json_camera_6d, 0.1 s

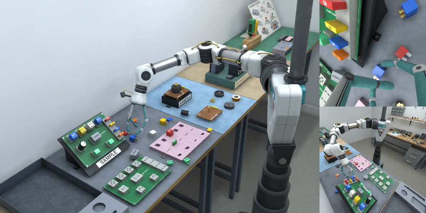R -145 123 1852, -24 96 16, 55 0 84, 53, tips 0 41 169, 25 14 199, -25 14 199. Base. Camera 1118, -2 -86 -52
{"arm": {"position": [-0.145, 0.123, 1.852], "rotation": [-0.802, -0.290, 0.523, 0.546, 0.000, 0.838], "gripper": 0.053, "thumb": [0.000, 0.041, 0.169], "index": [0.025, 0.014, 0.199], "middle": [-0.025, 0.014, 0.199]}, "base": [0.000, 0.000, 0.000]}

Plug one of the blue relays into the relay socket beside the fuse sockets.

{"arm": {"position": [-0.145, 0.125, 1.852], "rotation": [-0.802, -0.292, 0.522, 0.545, 0.000, 0.838], "gripper": 0.053, "thumb": [0.000, 0.041, 0.169], "index": [0.025, 0.014, 0.200], "middle": [-0.025, 0.014, 0.200]}, "base": [0.000, 0.000, 0.000]}
